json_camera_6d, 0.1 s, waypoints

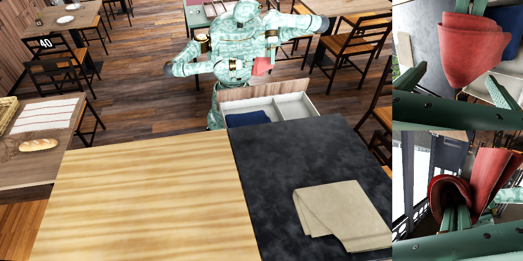R 330 -356 1247, 99 -2 -14, 13 -36 92, 4. L 390 -359 1245, 5 96 26, 14 -26 96, 110. Base. Camera 1780, -9 -67 -74
{"right": {"position": [0.330, -0.356, 1.247], "rotation": [0.070, 0.933, 0.352, 0.127, -0.358, 0.925], "gripper": 0.004}, "left": {"position": [0.390, -0.359, 1.245], "rotation": [-0.989, 0.017, 0.146, 0.136, -0.264, 0.955], "gripper": 0.110}, "base": [0.000, 0.000, 0.000]}

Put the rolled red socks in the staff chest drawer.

{"right": {"position": [0.330, -0.357, 1.246], "rotation": [0.075, 0.932, 0.356, 0.126, -0.363, 0.923], "gripper": 0.004}, "left": {"position": [0.375, -0.357, 1.246], "rotation": [-0.989, 0.017, 0.144, 0.135, -0.251, 0.959], "gripper": 0.110}, "base": [0.000, 0.000, 0.000]}
